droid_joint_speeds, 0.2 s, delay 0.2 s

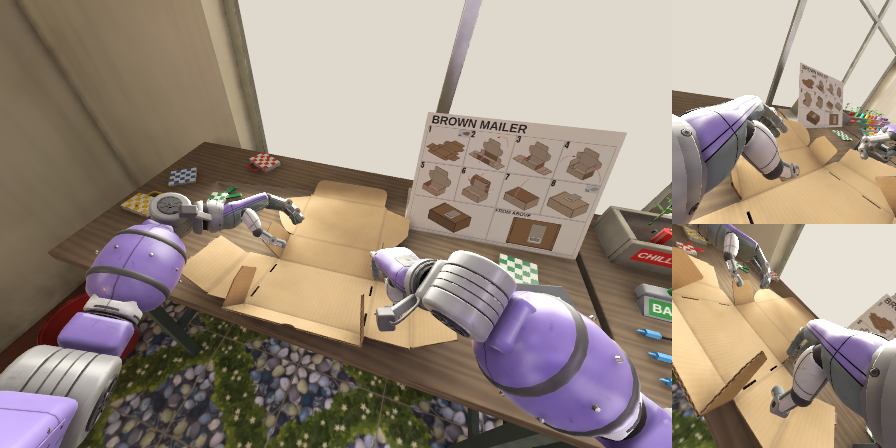R joints 43 36 -39 137 17 -88 46, 415 -86 102, 7 9 -99, 98 20 8, 36, tips 16 11 112, 15 82 113, 6 44 74, -10 40 66. L joints 57 24 -16 68 98 -70 -16, 560 95 119, -28 -80 -52, -88 44 -20, 55, tips 14 -12 124, 21 -82 125, 4 -82 125, -13 -82 122. Torso joints 444. Base. Head -1 45. Camera 162 -1 531, 71 -1 -71, -1 -100 0

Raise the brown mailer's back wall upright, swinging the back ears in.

[-0.03, -0.25, -0.29, -0.06, -0.40, -0.11, 0.06, 0.62, 0.000, 0.000, 0.000, 0.000, 0.000, 0.000, 0.000, 0.000, 0.000, 0.000, 0.000, 0.000, 0.22, -0.02, -0.23, -0.09, -0.21, -0.20, -0.44, 0.43, 0.000, 0.000, 0.000, 0.000, 0.000, 0.000, 0.000, 0.000, 0.000, 0.000, 0.000, 0.000, 0.000, 0.000, 0.000, 0.00, 0.00, 0.00]
